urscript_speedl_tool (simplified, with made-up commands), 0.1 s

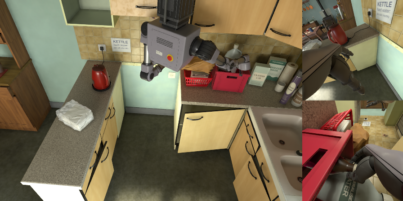R 753 1105 1637, 25 57 78, -95 0 30, 23, tips 15 27 124, 22 66 126, 5 64 125, -12 58 122, -31 59 110. L 38 1136 1668, 5 96 28, 100 -4 -2, 96, tips 15 12 123, 26 -105 124, 5 -106 125, -16 -106 122, -40 -102 103. Base. Camera 1356, 1 69 72, 100 -2 0

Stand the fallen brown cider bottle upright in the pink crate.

right: speedl(in_tool([0.000, 0.000, 0.000, 0.00, 0.00, 0.00]), a=5)
right: rq_move(193)
right: set_thumb([0.000, 0.000, 0.000])
right: set_index([0.000, 0.000, 0.000])
right: set_middle([0.000, 0.000, 0.000])
right: set_ring([0.000, 0.000, 0.000])
right: set_little([0.000, 0.000, 0.000])
left: speedl(in_tool([0.000, 0.000, 0.000, 0.00, 0.00, 0.00]), a=5)
left: rq_move(0)
left: set_thumb([0.000, 0.000, 0.000])
left: set_index([0.000, 0.000, 0.000])
left: set_middle([0.000, 0.000, 0.000])
left: set_ring([0.000, 0.000, 0.000])
left: set_little([0.000, 0.000, 0.000])
set_base([0.000, 0.000, 0.00])
